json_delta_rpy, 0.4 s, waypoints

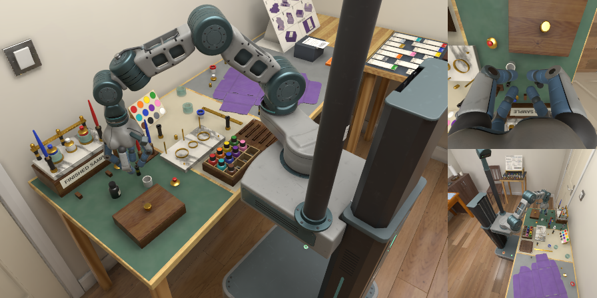R 455 331 890, -1 -1 -100, 64 77 -1, 32, tips 0 -25 157, 25 0 157, 0 25 157, -25 0 157. Base. Camera -266 662 1595, 53 -53 -67, -73 -68 -3

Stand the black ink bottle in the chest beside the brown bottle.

{"arm": {"position": {"x": 43.6, "y": 57.3, "z": -31.3}, "rotation": {"roll": 0.3, "pitch": -0.4, "yaw": 0.0}, "thumb": {"thumb_x": 0.0, "thumb_y": -0.1, "thumb_z": 0.0}, "index": {"index_x": 0.1, "index_y": 0.0, "index_z": 0.0}, "middle": {"middle_x": 0.0, "middle_y": 0.1, "middle_z": 0.0}, "ring": {"ring_x": -0.1, "ring_y": 0.0, "ring_z": 0.0}}}
